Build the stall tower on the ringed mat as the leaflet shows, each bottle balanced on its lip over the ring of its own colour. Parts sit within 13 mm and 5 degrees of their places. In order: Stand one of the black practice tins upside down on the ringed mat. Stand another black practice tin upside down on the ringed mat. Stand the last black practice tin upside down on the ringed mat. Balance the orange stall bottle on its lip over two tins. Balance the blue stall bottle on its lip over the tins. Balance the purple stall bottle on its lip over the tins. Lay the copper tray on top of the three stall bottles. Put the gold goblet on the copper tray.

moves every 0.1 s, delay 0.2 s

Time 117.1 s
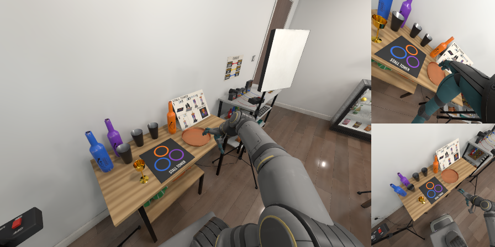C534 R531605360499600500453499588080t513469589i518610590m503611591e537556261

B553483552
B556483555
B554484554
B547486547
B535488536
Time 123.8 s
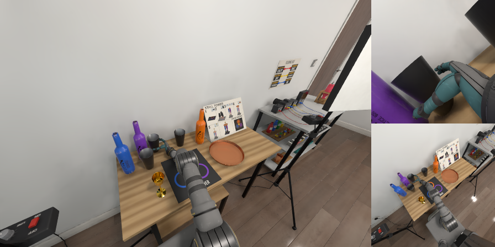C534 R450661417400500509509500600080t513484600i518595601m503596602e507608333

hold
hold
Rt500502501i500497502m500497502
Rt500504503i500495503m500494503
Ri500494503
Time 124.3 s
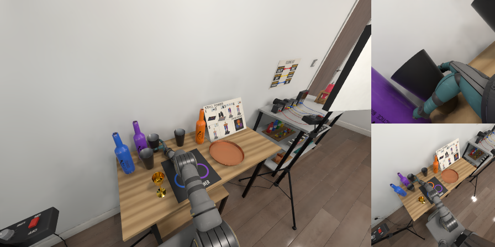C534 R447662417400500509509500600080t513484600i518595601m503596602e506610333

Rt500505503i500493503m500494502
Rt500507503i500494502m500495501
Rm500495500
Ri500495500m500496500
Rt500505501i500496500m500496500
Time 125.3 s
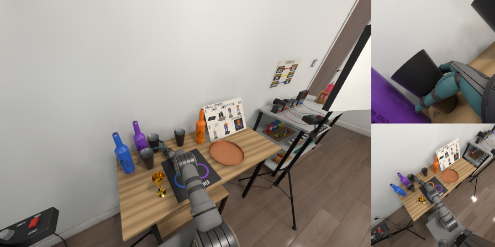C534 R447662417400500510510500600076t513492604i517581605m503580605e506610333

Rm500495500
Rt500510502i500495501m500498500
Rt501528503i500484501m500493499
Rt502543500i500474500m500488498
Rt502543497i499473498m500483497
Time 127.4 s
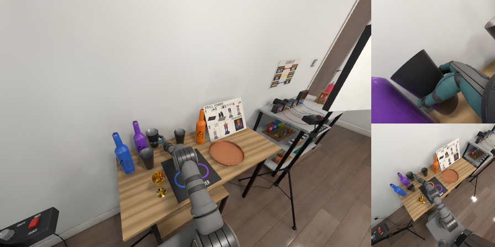C534 R449648417400502509509499600063t512500605i517577606m503575605e506599331

R555474473511490479500
R561474470513489477500
R563476467516487476500
R562477466518485475500e515469479
R556481467521484476500
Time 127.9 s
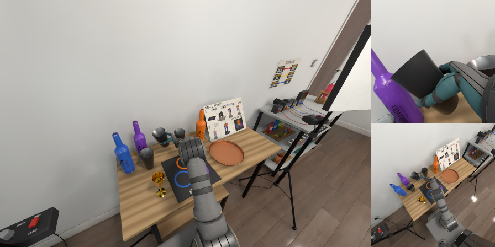C534 R469639406404528500496484599063t512500605i517576606m503575605e512582324

R549484469523483477500
R541488471525482479500
R535491472526482480500
R528494474527482482500t501540496i500473498m501483497
R524497475528482484500
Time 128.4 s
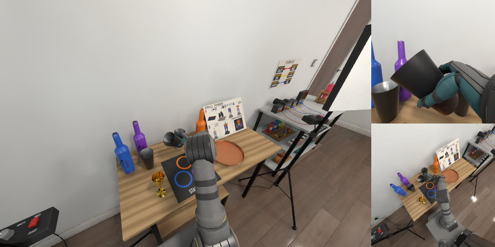C534 R491633393419559495466460585063t512500605i517576606m503575605e518571317

R519499476529481485500
R516501477530481486500
R512502478531482488500
R510504479531482489500
R509505479532482491500
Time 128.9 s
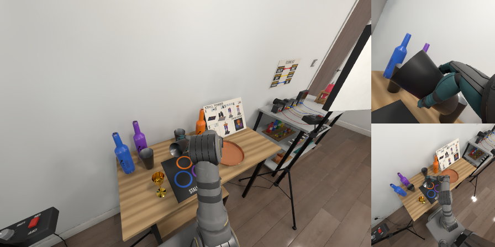C534 R500633382436577506434441548063t511500605i518577606m504575605e521567313

R508506479532483492500
R507506480532484493500
R506507480532484493500t503539496
R506507480533485494500
R505508480534486495500
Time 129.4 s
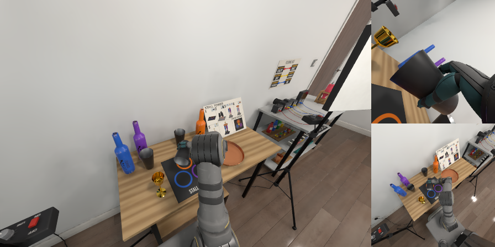C534 R503635375442577526422438506063t511500605i518576606m504575605e522566312

R504509480534487497500
R503509481535488497500
R503510482535489498500
R502511483536491499500
R500512484536493500500e500505508
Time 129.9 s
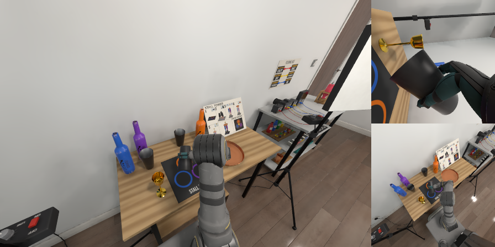C534 R505638366439559552421454459063t512500605i518576606m504575605e524565311

R498513485536496501500
R497514486535498501500
R496515487533499501500
R496516488530500501500e510510511
R495516491526500501500e515510511
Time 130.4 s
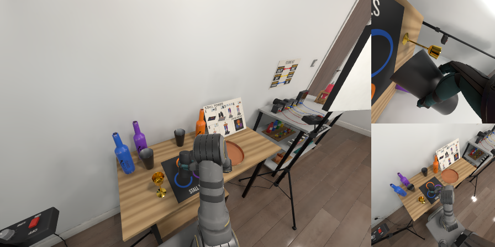C534 R505643361435530570424478438063t513500605i518576606m504575605e524567314

R495516493521501500500e516510510
R494516494516500500500e511511511
R494515496511500500500
R494514497506500500500
hold
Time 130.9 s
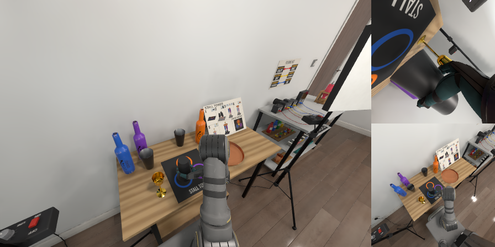C534 R503649358435505576424499435063t513500605i518577606m504575605e529572319

R498505500
hold
hold
hold
R500504500500500499500t503539496
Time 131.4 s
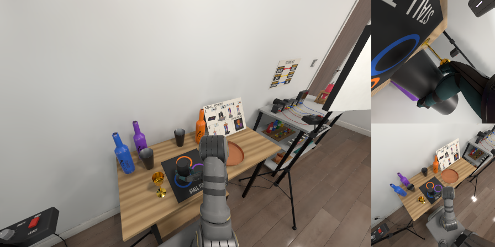C534 R501652357435503576424502435063t513500605i518577606m504575605e529574321

R499509500
R499512501
R499512501
R500510501
R500508500
hold
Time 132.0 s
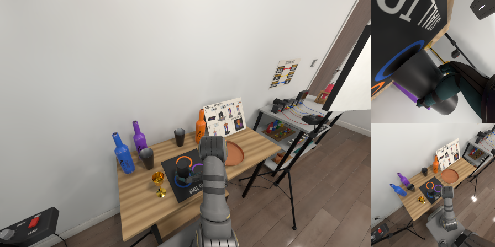C534 R501656358435503576424502435063t514500605i518577606m504575605e529577323

hold
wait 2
Rt500520500i499486500m500491499
Rt501500500i500499500m500499500
Rt500499500i500501500m500501500
Rt500499500i500502500m500502500
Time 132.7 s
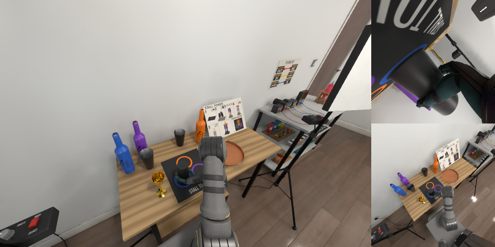C534 R501657358435503576424502435064t513499605i517577606m503575605e529579325

Ri500502500m500502500
Rt500499500i500502500m500503500
Rt500492498i500507500m500512500
Rt499484493i501515496m500517497
Rt498482491i500513495m500514496
Rt499491495i500508496
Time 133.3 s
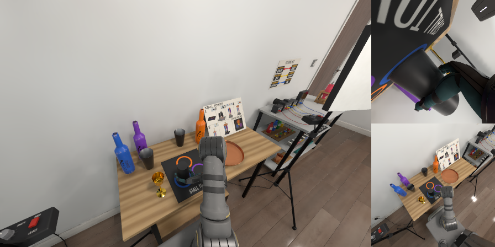C534 R501658358435503576424502435080t514492604i517584605m503585606e529579325

Rt502500500
Rt502504502
hold
Rt501502501
hold
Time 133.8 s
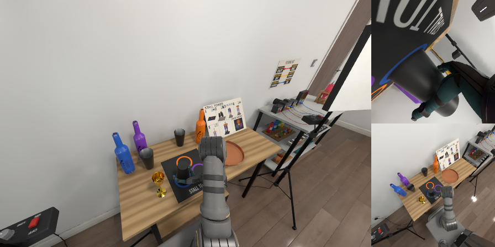C534 R501657358435503576424502435080t514482599i518595601m503595602e529579325

Rt498500500
Rt498500500
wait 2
R505494494e507493494
R511486489500501500500e513485487
R517474485500503500500e514476478
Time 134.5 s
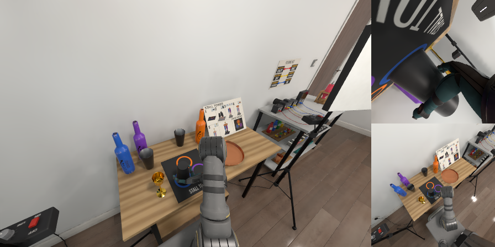C534 R501657357435503576424502435080t513484600i518595601m503595602e529579325

R519465488500505501500
R513457504500509502500
R504454524501513503500
R496458543500515503500
R492465556499515504500
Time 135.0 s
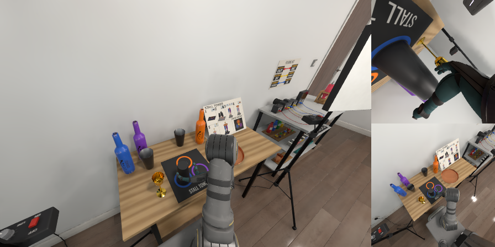C534 R507645355441503581419501441080t513484600i518595601m503595602e533569316

R491475564497515504500
R490485568496514503500
R489498569497514502500
R487510568499513501500
R486523564501513500500
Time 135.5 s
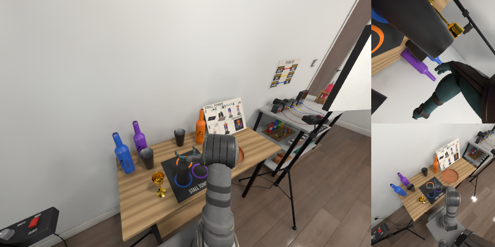C534 R505633379459503591409496459080t513484600i518595601m503595602e530563309

R486531558502512499500
R488535551503511498500
R490535544503509497500
R493533536502507498500
R495529529501505498500
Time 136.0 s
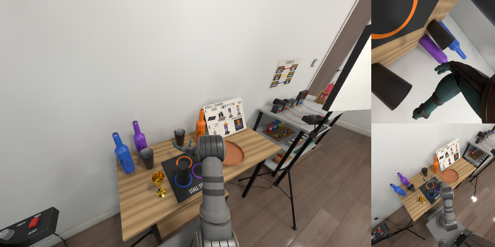C534 R500643404474501597403498474080t513484600i518595601m503595602e526574321

R498524522
R499518516
R500512510
R500506504500501500500
R500502501
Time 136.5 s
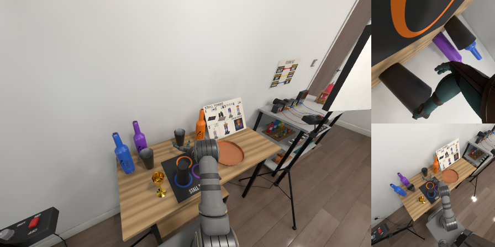C534 R499653415479500598402500479080t513484600i518595601m503595602e525586329

hold
hold
hold
R498501511
R495502523
R493504532
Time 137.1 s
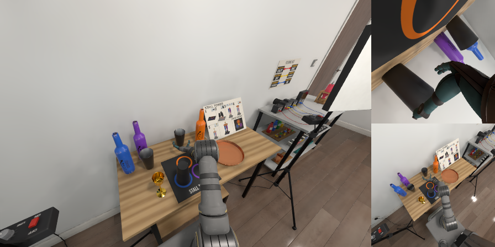C534 R499654415480500598402500480080t513484600i518595601m503595602e525587330

R493504534
R494503532
R495502528
R496502523
R496502517
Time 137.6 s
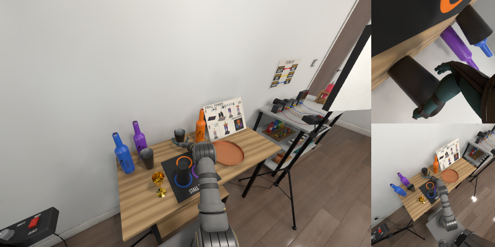C534 R496655428479500598402500479080t513484600i518595601m503595602e525595333

R498501511
R499500505
hold
hold
Rt500503502i500498502m500498502
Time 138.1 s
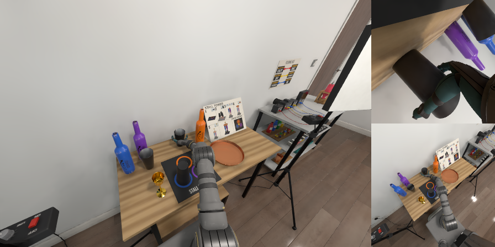C534 R495656434480500598402500480080t513484600i518595601m503595602e524601335

Rt500505503i500496503m500496503
Rt500506503i500493503m500495503
Rt500507503i500492503m500494502
Rt500506502i500494502m500494501
Ri500498501m500495500
Ri500495501m500495500
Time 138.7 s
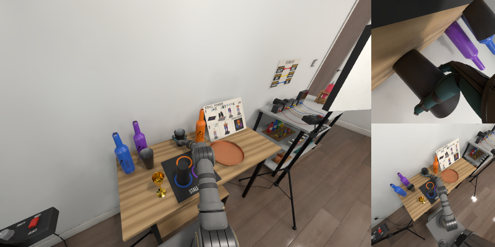C534 R495656434480500598402500480080t513490603i518588605m503589605e524601335

Ri500499500m500495500
Rm500495500
Rm500495500
Rt500509502i500494501m500497500
Rt500527503i500482503m500492501
Rt501543500i499472502m500486500
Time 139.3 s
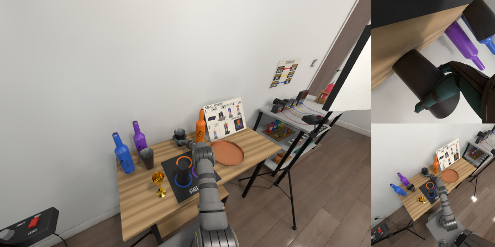C534 R495656434480500598402500480079t513492604i518586605m503582605e524601335

Rt502545497i499471500m500483499
R500498500t502542497m500482499
R500492500
R500484500
R500477500
R500472500
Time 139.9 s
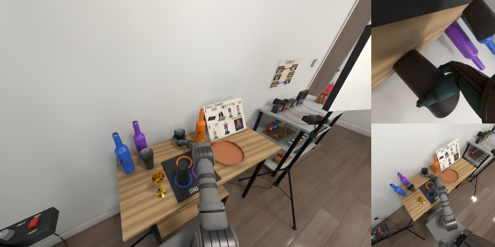C534 R495655434480500598402500480069t513500606i517581606m503582606e524600335

R500472500
R499475500
R499483500
hold
Rt500541496
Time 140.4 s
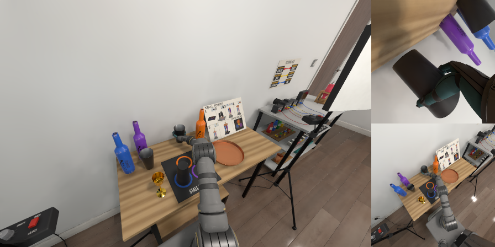C534 R495644434480500598402500480069t514500606i517581606m503582606e524592332

hold
R501499500501500500500
hold
hold
hold
